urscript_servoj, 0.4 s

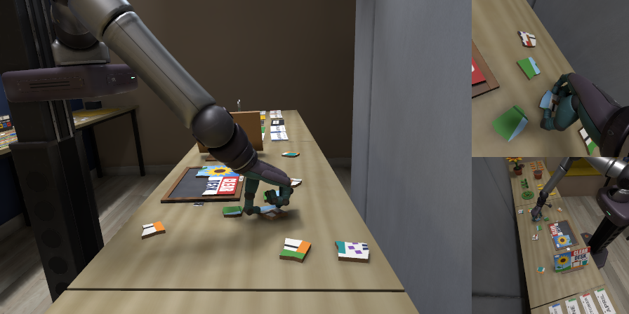R joints 59 84 34 75 10 19 -94, 558 -233 8, 0 0 -100, 87 49 0, 23, tips 17 20 107, 17 73 108, 6 43 71, -10 40 64, -21 39 57. Torso joints 796. Base. Camera 580 -870 319, -13 95 -27, 99 11 -7
servoj([1.0214, 1.4715, 0.5903, 1.3050, 0.1768, 0.3251, -1.6493])
rq_move(195)
set_thumb([0.017, 0.020, 0.107])
set_index([0.017, 0.073, 0.108])
set_middle([0.006, 0.043, 0.071])
set_ring([-0.010, 0.040, 0.064])
set_little([-0.021, 0.039, 0.057])
set_torso([0.796])
set_base([0.000, 0.000, 0.0000])

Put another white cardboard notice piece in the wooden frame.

servoj([1.1519, 1.3836, 0.6689, 1.7685, 0.2190, -0.1058, -1.5979])
rq_move(234)
set_thumb([0.017, 0.028, 0.105])
set_index([0.018, 0.064, 0.105])
set_middle([0.006, 0.043, 0.066])
set_ring([-0.010, 0.041, 0.059])
set_little([-0.020, 0.039, 0.055])
set_base([0.000, 0.000, 0.0003])
